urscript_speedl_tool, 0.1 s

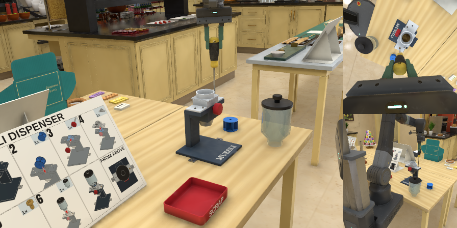R 130 203 1138, 0 100 0, -100 0 4, 31. Base. Camera 1325, -2 36 93, 100 6 0

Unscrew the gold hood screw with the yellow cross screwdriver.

speedl(in_tool([0.000, 0.000, 0.000, 0.02, 0.00, 2.23]), a=5)
rq_move(254)
set_base([0.000, 0.000, 0.00])
